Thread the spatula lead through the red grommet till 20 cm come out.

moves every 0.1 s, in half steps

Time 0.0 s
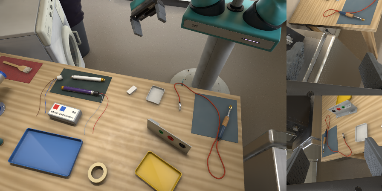C557 R504603386518537409424564512094 L635608340420545460495561579094

hold
R504502495501492509500
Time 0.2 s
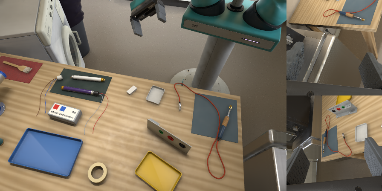C557 R504603386518538409424564511094 L635608340420545460495561579094

R511506491501480521496
R516512485501468535500
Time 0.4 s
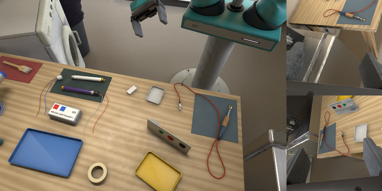C557 R506604385523540411417556504090 L635608340420545460495561579094

R520516480501456549497
R525516476501450557500
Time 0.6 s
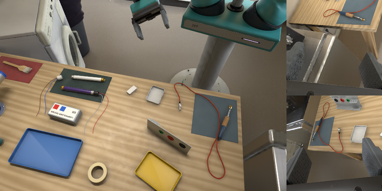C557 R508605383528544414410543493087 L635608340420545460495561579094

R524518475499448558497
R523518476496448557500
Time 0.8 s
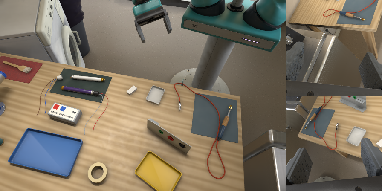C557 R511607380535552422406517469084 L635608340420545460495561579094

R524518478497450554500
R523520476496448557500
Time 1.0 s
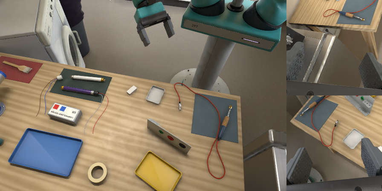C557 R514610377538558428413497451084 L635608340420545460495561579094

R523522476495446555495
R521522477494446554500
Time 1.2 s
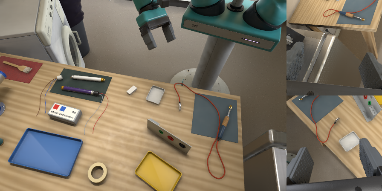C557 R516612374540565435428478434079 L635608340420545460495561579094

R521522477494446554497
R521522477493446552500
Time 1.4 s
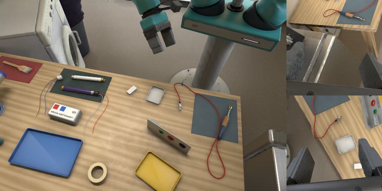C557 R518614372539571441449463422076 L635608340420545460495561579094

R521524477492444550497
R521526477493444548500
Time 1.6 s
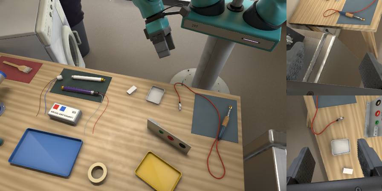C557 R520617370537576447475453415073 L635608340420545460495561579094

R520528475494442549497
R520528475491440549500
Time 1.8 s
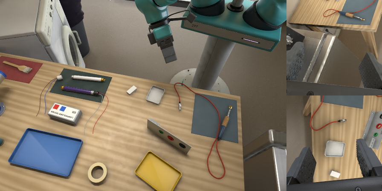C557 R523620367533582453504449414070 L635608340420545460495561579094

R521528477491440544500
R520530475491440544500
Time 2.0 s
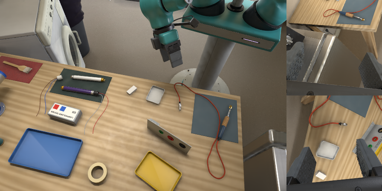C557 R524623365531584456525448419070 L635608340420545460495561579094

R520530475491438544495
R520530475489436543500
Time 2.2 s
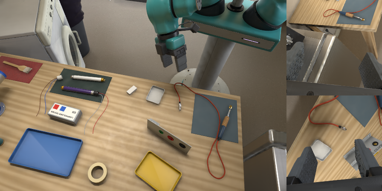C557 R527627361526588460558453434065 L635608340420545460495561579094

R521532474490436540497
R520534473489434538500
